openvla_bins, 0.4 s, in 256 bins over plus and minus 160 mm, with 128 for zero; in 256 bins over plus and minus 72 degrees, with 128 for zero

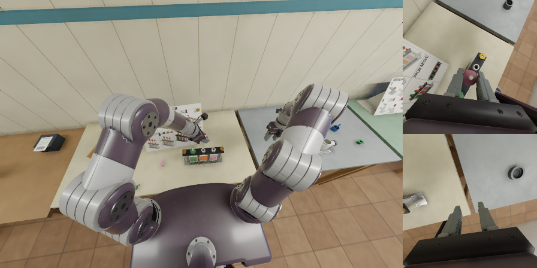R 392 24 762, 0 57 82, 100 -2 2, 38. L 20 21 730, 48 29 83, 44 74 -51, 32. Base. Camera 1710, 0 -57 -82

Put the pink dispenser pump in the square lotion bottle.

128 128 128 128 128 128 104 165 136 132 128 135 138 60 128 128 128
